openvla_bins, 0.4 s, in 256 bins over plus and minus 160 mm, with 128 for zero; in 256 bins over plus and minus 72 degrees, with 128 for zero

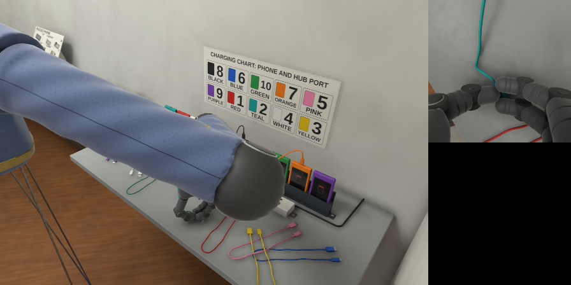R -62 254 1076, 0 84 55, 91 -23 36, 0, tips 0 -12 160, 15 4 160, -15 5 159. Base. Camera 1661, 1 -84 -54

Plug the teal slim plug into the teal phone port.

128 128 128 128 128 128 29 128 118 129 128 143 129 128 138 129 128 128 128
